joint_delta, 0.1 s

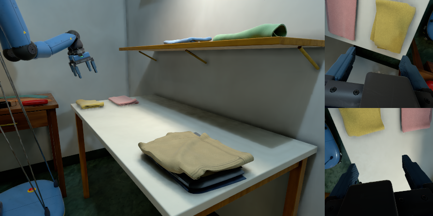R joints -38 11 100 -11 -97 -55, 476 37 235, 30 0 -95, 95 0 30, 90. L joints -6 -2 115 -2 -96 -84, 476 180 235, 30 0 -96, -96 0 -30, 90. Torso joints 836. Base. Camera 160 -1315 350, 52 82 -25, 84 -54 0

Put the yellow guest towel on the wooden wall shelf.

R483505432517535529500 L524485454507530478500 B500500500
